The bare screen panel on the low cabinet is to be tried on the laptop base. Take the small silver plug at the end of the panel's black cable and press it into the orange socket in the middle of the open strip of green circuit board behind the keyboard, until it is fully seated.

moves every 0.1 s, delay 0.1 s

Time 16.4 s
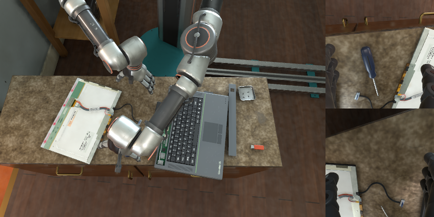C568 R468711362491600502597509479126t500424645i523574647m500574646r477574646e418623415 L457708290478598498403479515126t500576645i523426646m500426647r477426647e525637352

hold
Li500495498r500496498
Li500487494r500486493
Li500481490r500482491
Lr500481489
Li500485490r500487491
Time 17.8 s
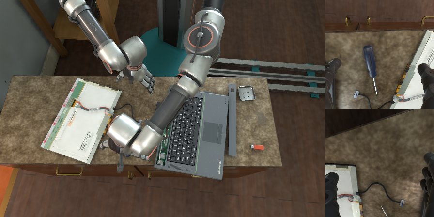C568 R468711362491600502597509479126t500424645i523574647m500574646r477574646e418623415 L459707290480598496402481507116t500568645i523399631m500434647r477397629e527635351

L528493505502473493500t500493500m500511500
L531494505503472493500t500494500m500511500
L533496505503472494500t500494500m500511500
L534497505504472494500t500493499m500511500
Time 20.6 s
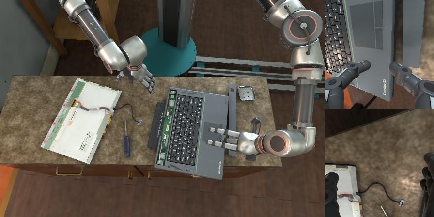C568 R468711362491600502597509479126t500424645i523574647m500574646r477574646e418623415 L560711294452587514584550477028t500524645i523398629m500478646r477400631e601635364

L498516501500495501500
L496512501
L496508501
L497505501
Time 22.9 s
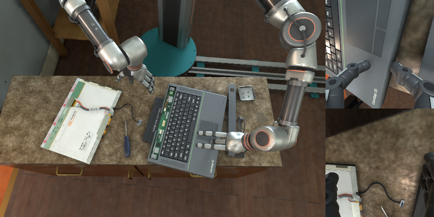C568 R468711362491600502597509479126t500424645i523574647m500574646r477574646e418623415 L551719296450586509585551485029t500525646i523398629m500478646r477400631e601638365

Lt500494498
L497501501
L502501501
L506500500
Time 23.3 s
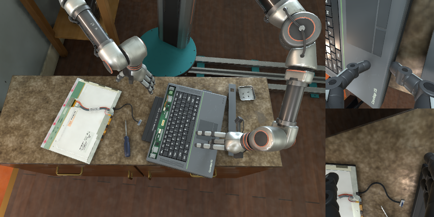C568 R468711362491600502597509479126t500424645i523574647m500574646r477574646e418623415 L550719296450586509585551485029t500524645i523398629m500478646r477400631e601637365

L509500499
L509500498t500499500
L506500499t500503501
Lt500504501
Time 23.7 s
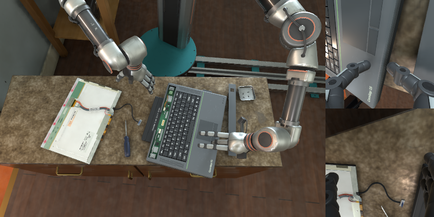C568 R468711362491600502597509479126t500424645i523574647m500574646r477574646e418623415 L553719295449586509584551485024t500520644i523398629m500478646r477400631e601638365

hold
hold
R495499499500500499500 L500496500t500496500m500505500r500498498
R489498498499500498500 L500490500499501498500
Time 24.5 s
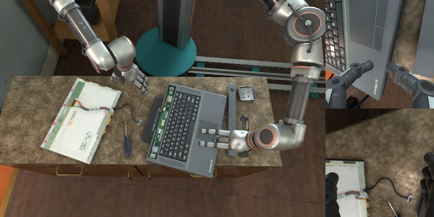C568 R460709360497600501597504477126t500424645i523574647m500574646r477574646e410622418 L552712296455589510587546481018t500519645i523398629m500483646r477401632e603633365

R456493490498502494500 L456479514499504494500t500499500i500500501m500501500r500497497
R455493490498501494500 L452487515499504494500t500491497i500503503m500513495r500498499
R456494490499501494500 L450494516499504494500t500503502i500499499m500492504r500496496
R456494490499502494500 L450497517499504494500e477490486
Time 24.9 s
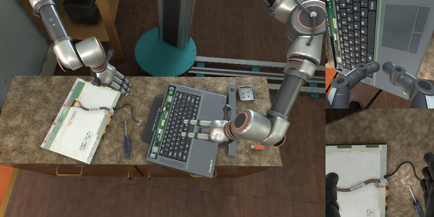C568 R441706355506600498597494475126t500424645i523574647m500574646r477574646e395623423 L534702301464593509589538476004t500513643i523398630m500492644r477401633e600627363

R456494490498502494500 L450499517498504494500e473490485
R456495491498502494500 L450500517498504494500i500496497e469492484
R455497491498502494500 L450502517498504495500e467494485
R456499490498502494500 L451505517498504495500
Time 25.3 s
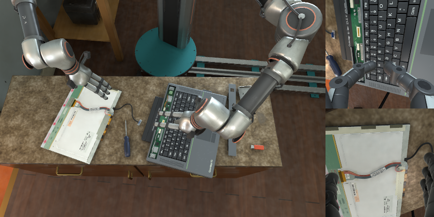C568 R419703351517599495595483472126t500424645i523574647m500574646r477574646e383627431 L509702310474596508591527469011t500515645i523399631m500486646r477398629e584622355

R459503490498502494500 L451507517498504494500i500499499
R464508492498502495500 L452508517498503494500
R474514495498501495500 L455511516498503494500
R485516497498501496500 L461514514498504494500
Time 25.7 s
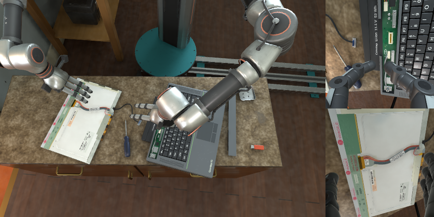C568 R404705347524597493592475470126t500424645i523574647m500574646r477574646e381632432 L491705317482598507591519464012t500516645i523397629m500486646r477398629e570622350

R493514498498501498500 L469515510498504495500
R498509499498501499500 L477514507498503496500
R500504500499501499500 L485511505498502498500
L492507503499501499500
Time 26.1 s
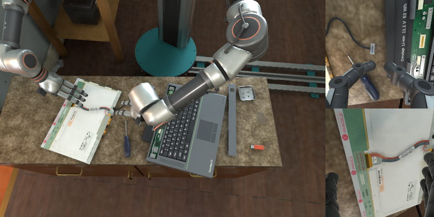C568 R400711346529595490590469470126t500424645i523574647m500574646r477574646e381638433 L476712322491600504590510458012t500516645i523397629m500486647r477398629e552624348

L497503501
hold
hold
R500502499 L498504501
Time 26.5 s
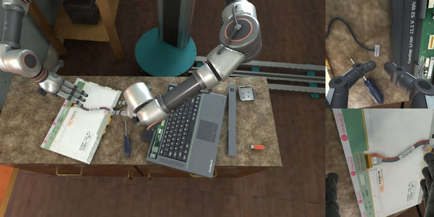C568 R400711346529595490590469470126t500424645i523574647m500574646r477574646e381638434 L474713322492600504590509458012t500516645i523397629m500486647r477398629e551624348

R501505498 L496510501499501500500
R502509497 L495514501
R502512496 L494516501500501500500
R502514496 L495516501500501500500
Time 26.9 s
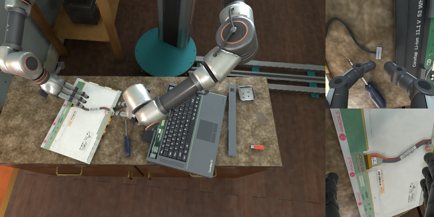C568 R400714345529595490590469470126t500424645i523574647m500574646r477574646e384640432 L472719322492600503590509457012t500516645i523397629m500486647r477398629e548628348

R501514497 L497514501
R501512498 L498512501
R500509499 L499510500
R500506500 L500507500
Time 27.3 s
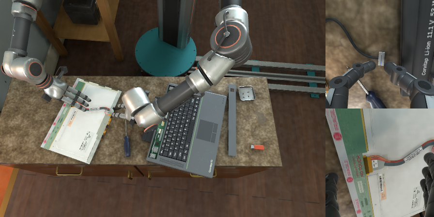C568 R400719344529595490590469470126t500424645i523574647m500574646r477574646e387643431 L471724323492600503590508456012t500516645i523397629m500486647r477398629e546630348

R501504500 L500505500
R501502500501500500500
hold
L501501500
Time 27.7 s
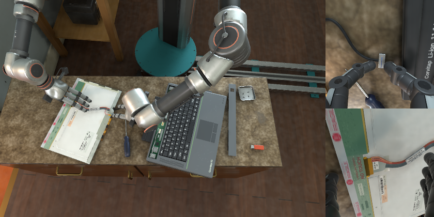C568 R401720344529595491590469469126t500424645i523574647m500574646r477574646e388645430 L471725323492600503590508456011t500515645i523397629m500486647r477398629e545632348

hold
Lt500498500m500503500
Lt500496500m500505500
Lt500496500
Lt500496500m500506500
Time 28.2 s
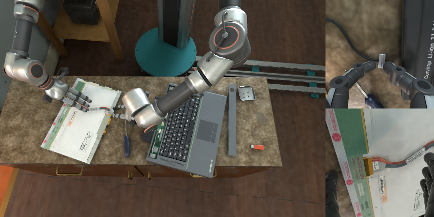C568 R401720344529595491590469469126t500424645i523574647m500574646r477574646e388645430 L471725323492600503590508456009t500514645i523397629m500487647r477398629e546632348

Lt500501500m500506499
Lt500499500m500503499
Lt500495498i500502501m500509496r500501501
Lt500491497i500505504m500513494r500503503
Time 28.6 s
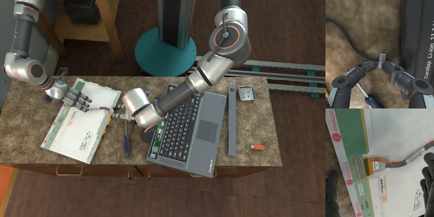C568 R401720344529595491590469469126t500424645i523574647m500574646r477574646e388645430 L471725323492600503590509456007t500513645i523397629m500488648r477398629e546632348

Li500506505m500515494r500505504
Lt500492497i500505504m500513495r500506505
Lt500493497i500506505m500512495r500506505
Lt500492497i500506505m500513494r500506505
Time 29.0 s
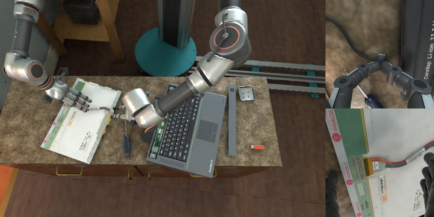C568 R401720344529595491590469469126t500424645i523574647m500574646r477574646e388645430 L471725323492600503590509456000t500509644i523403633m500494645r477402632e546632348

L500499500t500491496i500507505m500514493r500507505
L500496500t500490495i500507504m500515492r500507504
L500493500t500489495i500504503m500517491r500506504e499492499
L500490500i500505503m500518491r500507504
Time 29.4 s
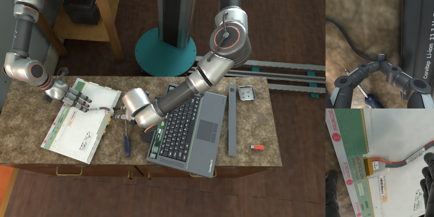C568 R401721344529595491590469469126t500424645i523574647m500574646r477574646e388645430 L471724323492600503590509456000t500508644i523411639m500494645r477410639e546630348

L500488500t500488495i500506503m500519490r500507504
L500487499t500488494i500503502m500520489
L500492500t500487494i500504502m500521488r500506503
Li500505502r500505502
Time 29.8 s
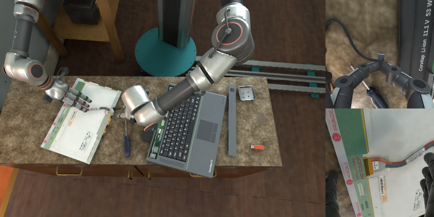C568 R401720344529595491590469469126t500424645i523574647m500574646r477574646e388645430 L472719323492600503590509456000t500508644i523415642m500494646r477417643e547627348

Li500503502r500504502
Li500503501
Li500503501
R502500499500501500500 L500498500i500502500
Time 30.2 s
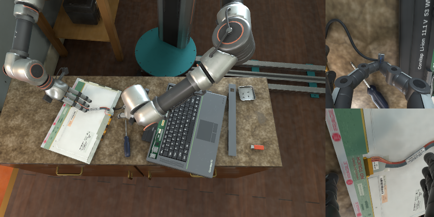C568 R401720344529595491590469469126t500424645i523574647m500574646r477574646e388645430 L472719323492600503590509456000t500507644i523420644m500494646r477421645e547627348

R506500499500502500500 L501495500500499500500i500502501r500501500
R511500498500503500500 L506492500500497501500
R514500497500505500500 L512491500500496501500
R517500497500506500500 L519493500501495501500
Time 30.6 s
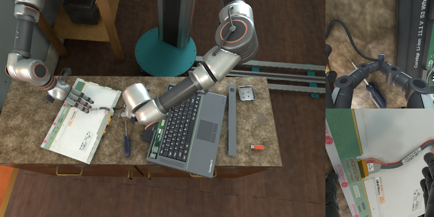C568 R404721343529595490589470466126t500423644i523574647m500574646r477574646e388644430 L473716323491600503591509459000t500507644i523422645m500494646r477423645e549626348

R517500497499505500500t500502501 L525495500501495501500
R517500497499505500500 L527497499501496501500
R516500497500505499500 L527499499501495500500
R515500497500505499500t500504502 L527501498501495500500
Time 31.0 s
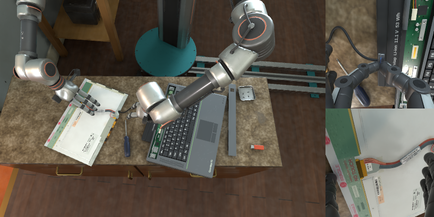C568 R411720342527595487586470459126t500422644i523574647m500574646r477574646e388643430 L484714323490599503593511465000t500507644i523422645m500494646r477423645e559623348

R514500497500504500500t500505502 L527503497500496501500
R510500498500503500500t500505502 L523504496500496501500
R506500499 L517503497501496500500
R503500499t500504501 L511502498
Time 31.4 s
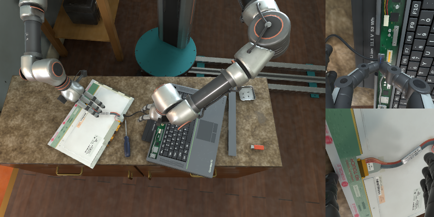C568 R416720341526595485583470454126t500425645i523574647m500574646r477574646e389642429 L495716321488599503595512473000t500507644i523422645m500494646r477423645e571623350

L507502499500499500500
hold
Rt500501501
hold
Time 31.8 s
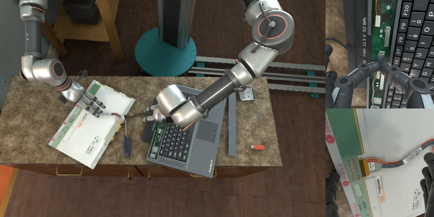C568 R416720341527595485583470454126t500426645i523574647m500574646r477574646e390642429 L497716321488599503596512474000t500507644i523422645m500494646r477423645e572624351

hold
L500503499
Rt500500499 L500505498499499500500
L500506499
L500505500
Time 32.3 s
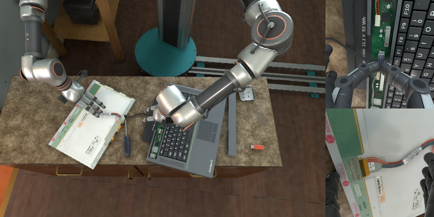C568 R416720341527595485583470454126t500426646i523574647m500574646r477574646e390642429 L497717320488599502596512474000t500507644i523422645m500494646r477423645e572624351

Rt500499500 L500504500
L500503500
Rt500499500 L500503500
L500504499
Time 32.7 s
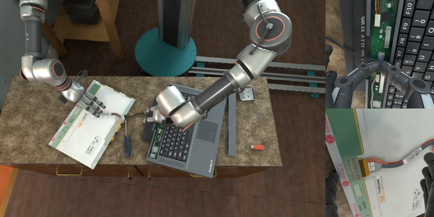C568 R417720341527595485583470454126t500425645i523574647m500574646r477574646e390642429 L497719320488599502596512474000t500507644i523422645m500494646r477423645e572625351

L500504499
hold
L500503499
L500501499
L500499499m500522487
L500498499
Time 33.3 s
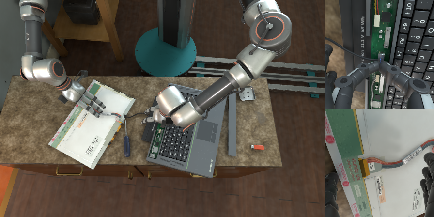C568 R416720341527595485583470454126t500425645i523574647m500574646r477574646e390643429 L497719320489599502596512474000t500507643i523422645m500494646r477423645e572625351

hold
hold
R500497500499500500500 L500497499t500494497m500512494
R501493500497499500500 L500495499t500499500m500500501
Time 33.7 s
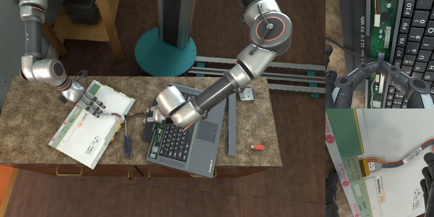C568 R417720341527595485583469454126t500425645i523574647m500574646r477574646e390643429 L497719320488599502596512474000t500507644i523422645m500494646r477423645e572625351

R506487500494497499500 L501492500t500501500m500499500
R512483500492495499500 L504489500500500501500t500502500m500498500
R522481497491495499500 L513487501t500505500i500494497m500495500r500494497
R531482495491495499500 L522485501501500502500t500512501i500486492m500489500r500485492
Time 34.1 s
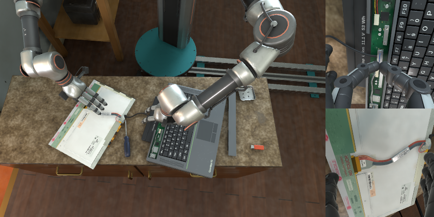C568 R420714340528593477585465462126t500424645i523574647m500574646r477574646e385639431 L498715320488599502596512474000t500508644i523422645m500493646r477423645e574623351

R539484493491495498500 L534485500502500505500t500515501i500481488m500486500r500485492
R543486492491495498500 L543487501502500507500i500482488r500483489
R546490493491495499500e511493492 L548490501503500509500i500487491m500492501r500488491e551500525
R546492493491495498500e513495491 L550492501503500509500r500491493
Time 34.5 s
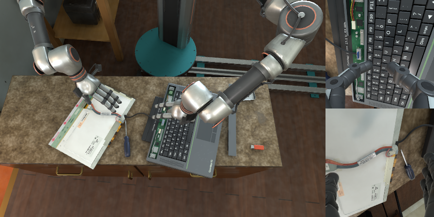C568 R441707337532588466587458475126t500424645i523574647m500574646r477574646e387635429 L517708321478597505594523475025t500522645i523401632m500479646r477403634e596622360

R546494492491495498500 L551495501503500509500t500502500i500496497r500494496
R546497492491495498500 L551497501503500510500
R546499491491495498500 L551499500503500510500
R546501491491495498500 L550501500503500509500
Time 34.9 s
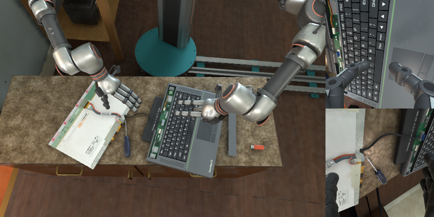C568 R461705333538582457587453488126t500424645i523574647m500574646r477574646e395636425 L539706321463593509590538476028t500524645i523398630m500478647r477398630e614625374

R546504492491495497500 L547503500503500509500r500499499
R545507492491496497500 L543507500503500508500r500498498
R541510492490496498500 L534514500502500507500
R536513493491495498500 L524520501502500505500
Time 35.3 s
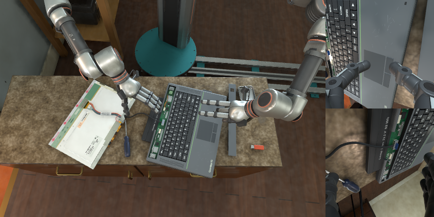C568 R481708329544574449586449500126t500424645i523574647m500574646r477574646e406641421 L557709321452587512584550478029t500524645i523398630m500478647r477399631e622627382

R528516495492495497500 L511522501
R518516496493497497500 L501521501500500501500r500497497
R510513498495498498500 L496516501
R505509499497499499500 L497511501
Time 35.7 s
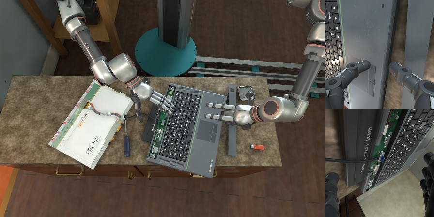C568 R490713327549568445584447510126t500424645i523574647m500574646r477574646e411649421 L560717322450585514582552478029t500524645i523398630m500478647r477399631e621628381

R502504500498499500500 L499506501
hold
hold
L499500500
hold
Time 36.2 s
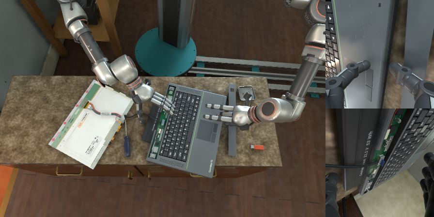C568 R491715327550566444584447512126t500424645i523574647m500574646r477574646e413652422 L559719322450585513583552478029t500524645i523398630m500478647r477399631e620629380

hold
R502501499 L499500501500500499500
R503502498500500499500 L497501502
R505502497 L494501502
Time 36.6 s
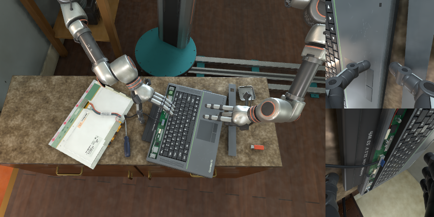C568 R491715327550566444584447512126t500424645i523574647m500574646r477574646e413652422 L559720322450586513583551478029t500524645i523398630m500478647r477399631e620629380

R505501496 L492500502
R505500495499499500500 L491500502500499500500
R505500494499498500500 L489500502500498500500
R505500494500498500500 L486500503500498501500
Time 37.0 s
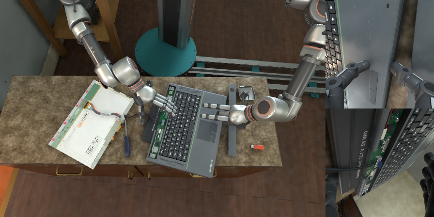C568 R493716325551566444583446513126t500423644i523574647m500574646r477574646e416654422 L556720323451586513583551479031t500526645i523398630m500478647r477399631e620629380

R505500494500497500500 L484500503500498501500t500495500
R504500494t500506503 L484501502501498501500
R505500495500497499500t500509504 L484501502501498501500t500491499
R506501496500497498500t500512506 L484501502500498501500t500489499
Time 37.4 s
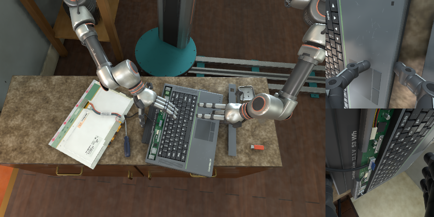C568 R494715322551567446584448515126t500416641i523574647m500574646r477574646e420656421 L552719324451586511584550482036t500531646i523398630m500478647r477399631e619629379

R506501497500497498500t500516508 L484501502t500487498
R506501497500497498500t500520509 L483502501500498502500t500485498
R506501497500496497500t500524511 L483502500t500483497
R507501498t500528513 L485501500500499502500t500482497
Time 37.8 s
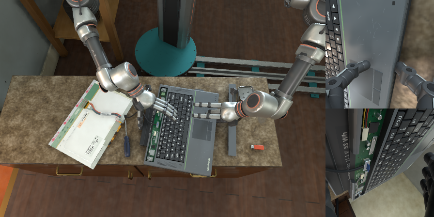C568 R493715320552567447584449517126t500410637i523574647m500574646r477574646e423657421 L548719325451587509586550485037t500532646i523398630m500478647r477399631e619629379

R508501499500497496500t500531513 L485502500t500481496
R509501500t500534514 L486502499500500503500t500479496
Rt500537515 Lt500477495
Rt500540515 Lt500476494
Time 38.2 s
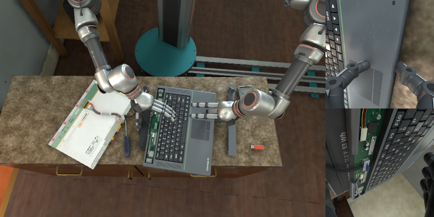C568 R491715319552567448584449519126t500411637i523574647m500574646r477574646e424658421 L547719325452587508586549487037t500532646i523398630m500478647r477399631e618629379

R512500502t500543515 L489501499t500475494
Rt500544514 Lt500474493
Rt500545514 Lt500473493
R513500503 L489501499t500471492
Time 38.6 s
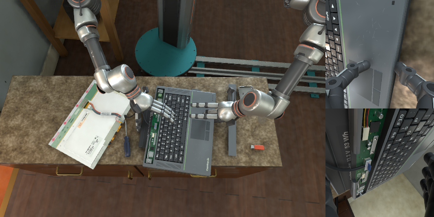C568 R491716319552568448584450518126t500413639i523574647m500574646r477574646e424657421 L547720325452587508586549487036t500531646i523398630m500478647r477399631e618629379

R509500504500496495500t500544513 L492501500499500503500t500470492
R504499505 L496501500t500470491
R499499506500496495500 L499500499500500503500t500470491
R496499506 L501499499t500473490
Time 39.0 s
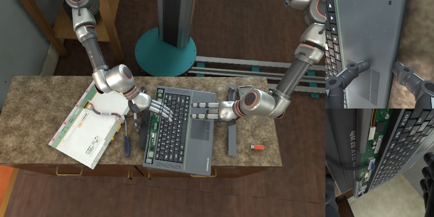C568 R488716319553568448584450520126t500422644i523574647m500574646r477574646e420658422 L548720325452587508586549488029t500525645i523398630m500478647r477399631e619629380

R496498508503498496500 L501497500
R499497511505499498500 L501497501
R503497515506500499500t500524504 Lt500484493
R507497518507500499500t500519503 Lt500488494
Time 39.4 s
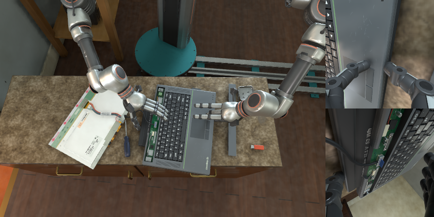C568 R484716322554569452583448518120t500436649i523574647m500574646r477574646e416657423 L550721325450587508586550488019t500514643i523398630m500477647r477399631e620629381

R510497518507500499500t500515502 L495497500t500491495
R512498516506500499500t500511502 L494497500t500492496
R514499511504500499500t500510502 L492497500t500494497
R516500506t500509502 L491498500t500494497
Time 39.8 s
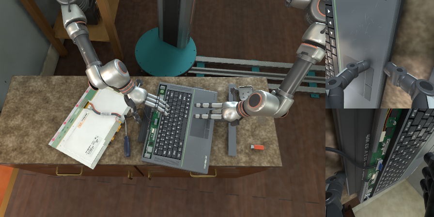C568 R486715328552573456584448513123t500434648i523574647m500574646r477574646e413653422 L550720325450586508586550488021t500516643i523398630m500477647r477399631e620629381

R518500503t500509502 L489498500t500494498
R520500502t500511503 L487499501t500494498
R521501501t500514505 L485500501t500493498
R521502501 L484501501t500491498
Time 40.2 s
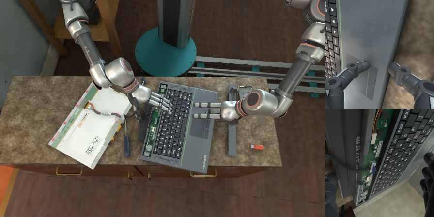C568 R489715328551574456585449512126t500422644i523574647m500574646r477574646e416652421 L549720325451587507586550488028t500523644i523398630m500477647r477399631e620629380

R521502501t500523509 L484502501
R520503501t500528511 L485503501
R519503501t500532512 L485503501t500483497
R519502501t500537514 L485503502t500481497
